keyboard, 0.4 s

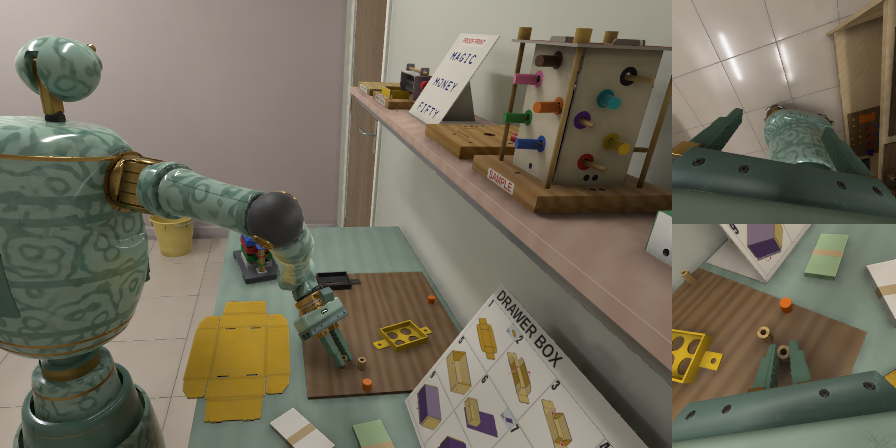R 42 654 793, 53 71 -47, -67 0 -74, 16. L -626 757 1297, 0 100 0, 92 0 -38, 110. Base. Camera 1482, 2 40 92, 100 -4 0

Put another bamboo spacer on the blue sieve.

R> a1 r31 w4 x15
